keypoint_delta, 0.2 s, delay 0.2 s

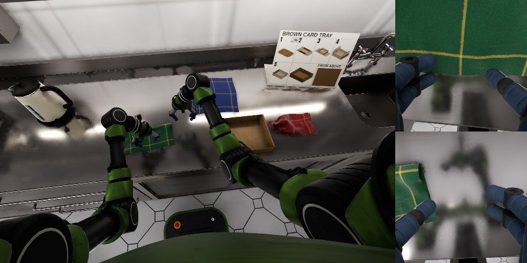R -68 746 490, 0 100 -1, 99 0 15, 57, tips 0 -38 145, 12 36 147, -12 36 146. L -247 798 381, 0 100 0, 98 0 18, 56, tips 0 37 145, 12 -35 146, -12 -36 147. Base. Camera 847, 0 88 48, 100 0 0

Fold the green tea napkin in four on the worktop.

R500500500496500499504500501t500500500i500501500m500501500 L501525501504500501495500499t500500500i500500500m500499500
